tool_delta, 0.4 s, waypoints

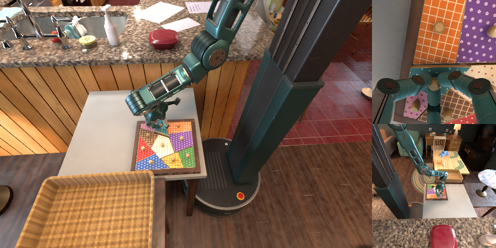R -99 622 502, 11 99 10, -22 12 -97, 10, tips 0 -13 152, 12 7 152, -11 6 152. Base. Camera 1414, 1 77 63, 100 -2 0

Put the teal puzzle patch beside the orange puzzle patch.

R499501506499498500490t500511494i488492493m512490492 B500500500
